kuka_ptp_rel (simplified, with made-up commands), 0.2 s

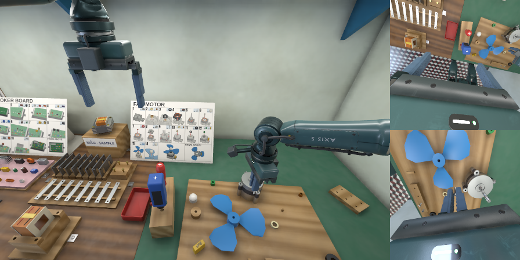R joints 98 37 -111 97 -85 74 -40, 477 -170 149, 0 -1 -100, 99 14 -1, 8. L joints 137 36 -116 86 126 -97 44, 459 205 439, 0 0 -100, 0 -100 0, 110. Torso joints 437. Base. Camera 118 5 586, 84 4 -54, 5 -100 0

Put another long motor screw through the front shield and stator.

R: PTP_REL {A1 -1.85, A2 -1.40, A3 -0.02, A4 -2.55, A5 -0.52, A6 -1.01, A7 -4.60}
R: GRIP(0.0)
L: PTP_REL {A1 0.03, A2 0.00, A3 0.01, A4 0.06, A5 0.01, A6 0.01, A7 0.06}
